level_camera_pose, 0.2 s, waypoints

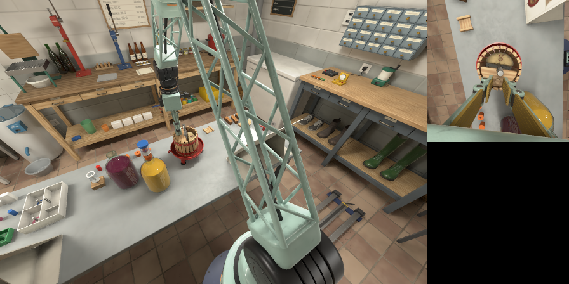R -205 589 715, 1 100 0, 25 0 -97, 30. Camera 1588, 0 70 72, 100 0 0
R449647429501600500525500403030

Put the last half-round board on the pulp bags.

R449636429501600500525500403036
